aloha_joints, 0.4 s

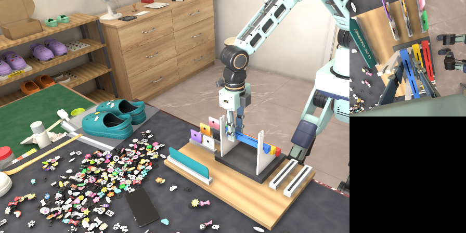R joints 16 40 -5 91 5 50 -113, 547 -171 138, 0 2 -100, -100 -2 0, 30. Torso joints 306. Base. Camera 1229 339 771, -53 -65 -54, -72 68 -11
[0.273, 0.690, -0.079, 1.581, 0.090, 0.875, -1.978, 0.22, 0.306, 0.000, 0.000, 0.000]

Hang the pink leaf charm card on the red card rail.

[0.248, 0.585, -0.109, 1.643, 0.037, 0.901, -1.948, 0.22, 0.306, 0.000, 0.000, 0.000]
